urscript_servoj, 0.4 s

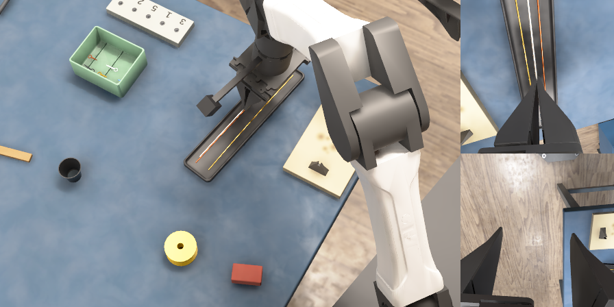R joints 38 11 96 74 90 38, 265 -104 962, -1 -1 -100, -1 100 -1, 75. L joints 25 37 88 48 93 -63, 463 162 836, 13 0 -99, 99 2 13, 1. Camera 63 587 1882, 31 -30 -90, -74 -67 -4
servoj([0.6682, 0.1835, 1.6834, 1.2867, 1.5737, 0.6627]) # right
rq_move(0) # right
servoj([0.4428, 0.6479, 1.5337, 0.8428, 1.6224, -1.1083]) # left
rq_move(253) # left

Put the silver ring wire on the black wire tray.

servoj([0.4427, 0.6585, 1.5548, 0.8007, 1.6225, -1.1084]) # left
rq_move(255) # left
